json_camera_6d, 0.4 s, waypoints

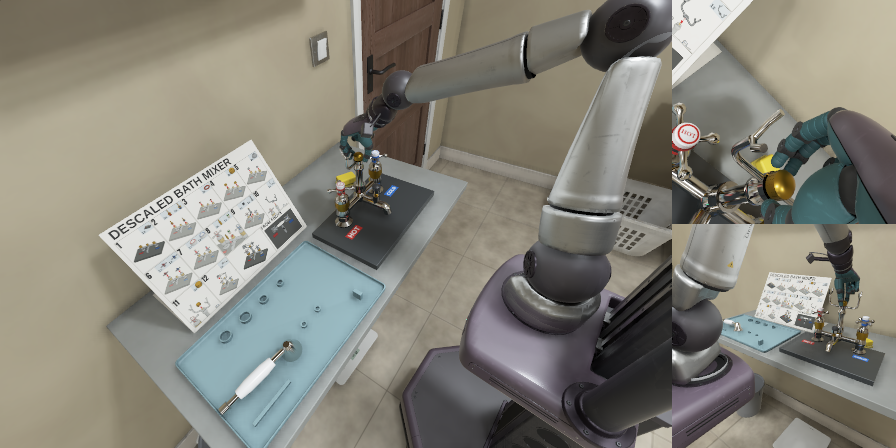R 61 -188 859, 14 59 79, -84 -35 41, 28, tips 15 25 124, 23 68 125, 6 68 125, -10 40 65, -21 39 59. Base. Camera 1504, -9 -70 -71
{"arm": {"position": [0.061, -0.188, 0.859], "rotation": [-0.524, 0.723, -0.450, -0.841, -0.353, 0.411], "gripper": 0.028, "thumb": [0.015, 0.025, 0.124], "index": [0.023, 0.068, 0.125], "middle": [0.006, 0.068, 0.125], "ring": [-0.010, 0.040, 0.065], "little": [-0.021, 0.039, 0.059]}, "base": [0.000, 0.000, 0.000]}

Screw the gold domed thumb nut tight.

{"arm": {"position": [0.063, -0.194, 0.858], "rotation": [0.154, 0.783, -0.602, -0.988, 0.132, -0.082], "gripper": 0.020, "thumb": [0.015, 0.029, 0.124], "index": [0.023, 0.064, 0.125], "middle": [0.006, 0.062, 0.125], "ring": [-0.010, 0.040, 0.066], "little": [-0.021, 0.039, 0.059]}, "base": [0.000, 0.000, 0.000]}
